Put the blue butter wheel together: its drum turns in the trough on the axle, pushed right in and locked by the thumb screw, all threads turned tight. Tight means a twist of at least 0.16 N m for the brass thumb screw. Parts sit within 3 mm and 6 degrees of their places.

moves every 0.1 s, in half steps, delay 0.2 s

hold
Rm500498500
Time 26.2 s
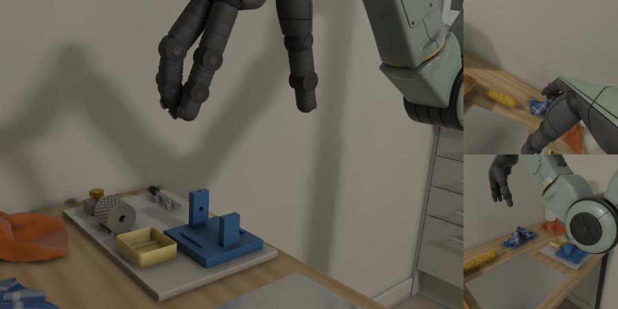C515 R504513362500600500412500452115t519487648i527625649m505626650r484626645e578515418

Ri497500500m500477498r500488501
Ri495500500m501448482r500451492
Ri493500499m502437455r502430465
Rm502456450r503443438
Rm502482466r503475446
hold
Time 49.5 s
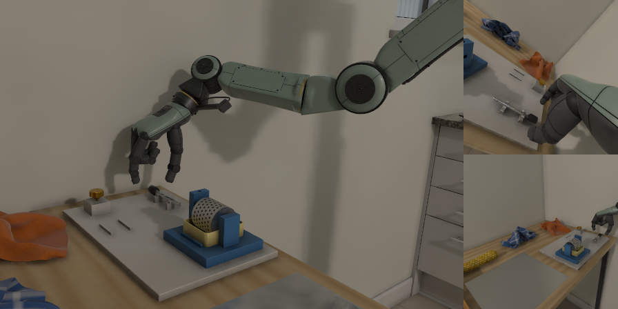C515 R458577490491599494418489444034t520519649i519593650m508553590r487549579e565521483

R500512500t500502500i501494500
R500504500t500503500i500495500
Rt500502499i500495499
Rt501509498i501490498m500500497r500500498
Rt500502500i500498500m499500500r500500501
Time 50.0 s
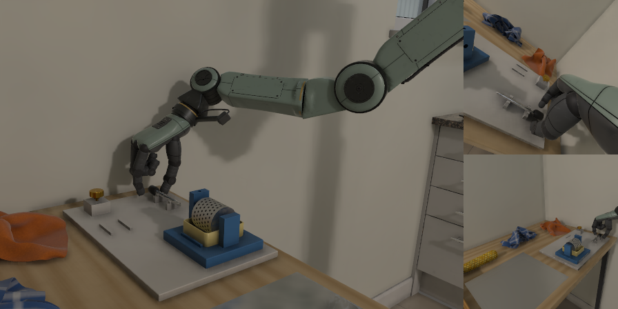C515 R458582490491599494418489445020t519529649i520583650m508553590r487549579e565521483

Rt499502501i500498501m500500501r500500501
Rt499501501i500498501
Rt500504500i501495500
Rt500505500i501494500
Rt500505500i500495500
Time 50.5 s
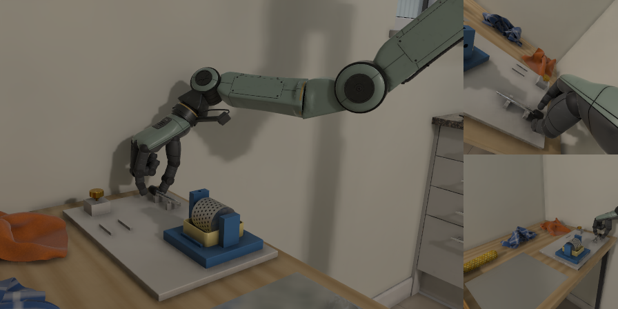C515 R458582490491599494417489445011t519534649i521577650m508552590r487549580e565521483

Rt500504500i500495500
Rt500503499i500496499
Rt501510497i502489496m500500497r500500498
Rt502517494i503483493m500499496r500500496
R500496500t502520494i503482493
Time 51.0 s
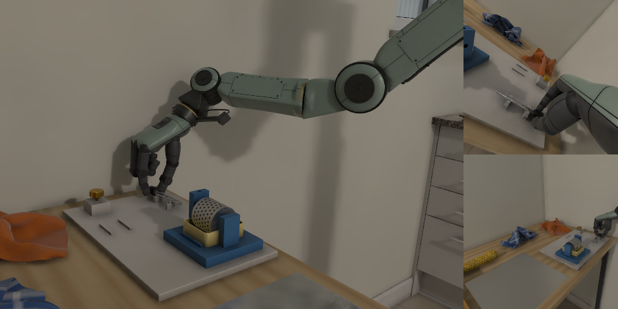C515 R458582490491599494417489445005t519537649i521571650m508553590r487549580e565521483

R500486500t502520494m500500496r500500496
R502472495i503482494m500500496r500500497
R507462475495502504500m500500496r500500497
R512460456492504506500t502519494m500500496r500501497
R515468448490504507500
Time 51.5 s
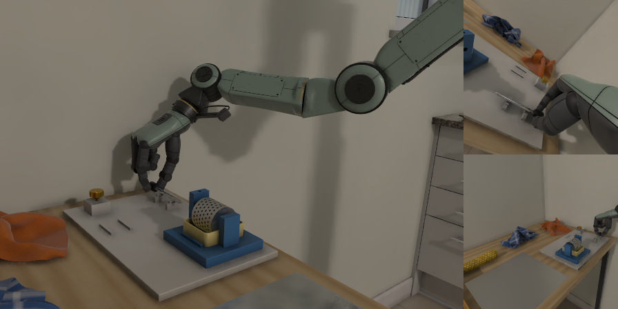C515 R458578489490599493417488445003t520539648i521570650m508552583r487549574e567523482

R513480449492502506500m500500496r500501497
R511490459493502503500
R505492472494502502500i503482493m500501497r500501497
R503496486
hold
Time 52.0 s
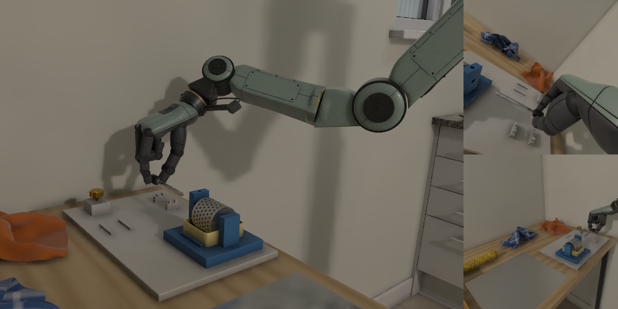C515 R461571476485598487416480449003t520539648i521570650m508552578r486550569e574530476

hold
hold
R507504491500498500500
R514508481
R518510477501498502500
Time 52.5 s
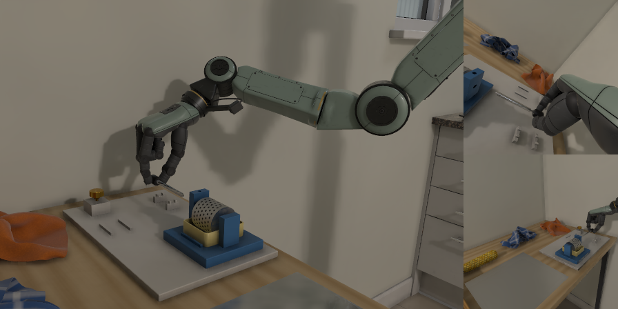C515 R462571474485598486417480448004t519539648i521570650m508553576r486551568e575531476

R517508480
R516504482
R513502484
R512502486499498498500
R510498487
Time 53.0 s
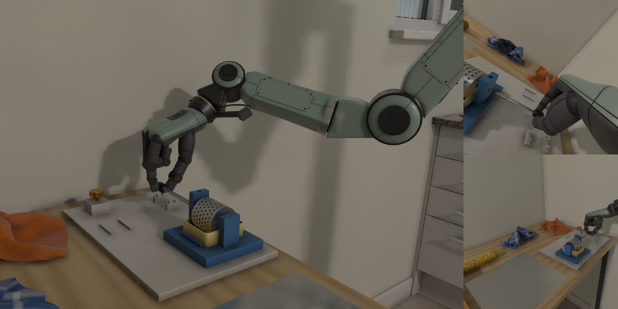C515 R466573469484598486417479448004t519539648i521570650m508553576r486551568e580534473

R510498487
R510500487
R506500493
hold
hold
